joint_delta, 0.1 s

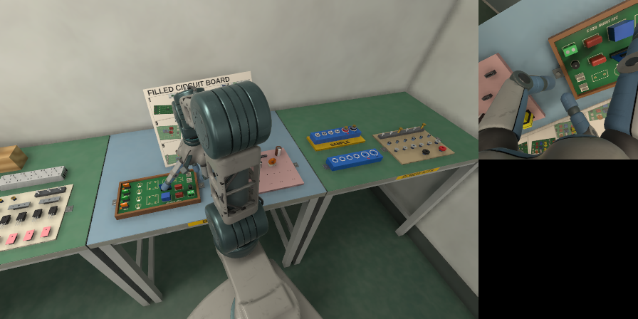R joints 13 -4 -5 130 1 50 -9, 505 -89 841, 7 -2 -100, 100 -2 7, 20, tips 0 -19 158, 124 0 138, 0 19 157, -124 0 138. Torso joints 461. Base. Head -37 45. Camera 5 115 1435, 56 -42 -71, -60 -80 0

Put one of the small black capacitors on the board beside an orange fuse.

R559489523475493515368501t500500500i501500500m500501500r500500500 B500500500 E501500
